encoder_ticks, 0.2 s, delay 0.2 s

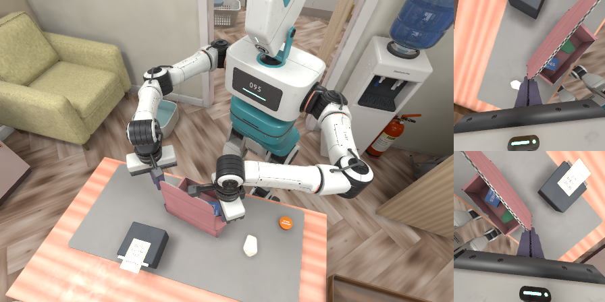R joints 93 7 -74 56 -98 103 -10, 576 -58 176, 2 1 -100, 84 -54 2, 2. L joints 99 33 -87 83 -84 98 19, 524 174 176, 2 0 -100, -52 -85 -1, 2. Torso joints 367. Base. Camera 749 324 875, -49 -35 -80, -62 78 4
3103,2131,1201,2680,938,3225,1938,2,3180,2419,1055,2994,1093,3166,2270,2,367,0,0,2048

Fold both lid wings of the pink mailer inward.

3089,2160,1211,2769,928,3216,2189,0,3186,2425,1048,3047,1080,3147,2512,0,367,0,0,2048
